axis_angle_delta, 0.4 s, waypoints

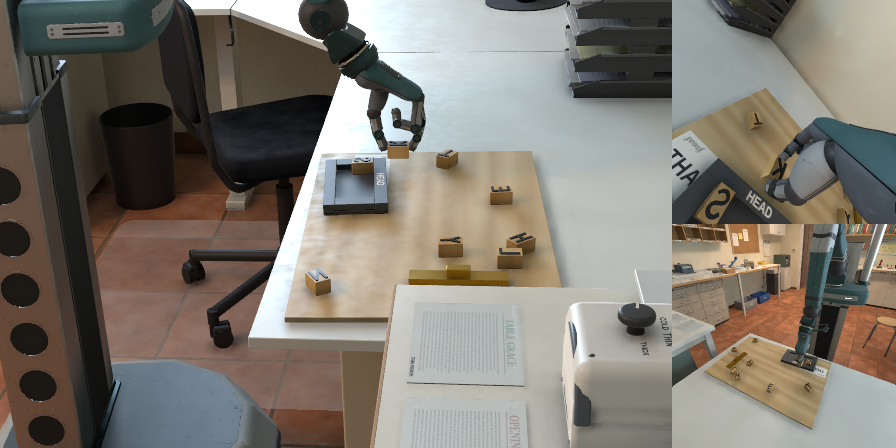R 512 -46 81, -3 -7 -100, 100 -2 -3, 17, tips 15 25 124, 15 70 126, 7 44 67. Base. Camera 452 -1701 732, -2 90 -43, 100 1 -4

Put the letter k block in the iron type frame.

position: -5.9 0.8 -0.7; rotation: 0.58 0.09 -0.81 1.6; gripper: 0.2; thumb: 0.0 0.6 -0.1; index: 0.1 -0.6 -0.1; middle: 0.0 0.0 0.0
base: 0.0 0.0 0.0
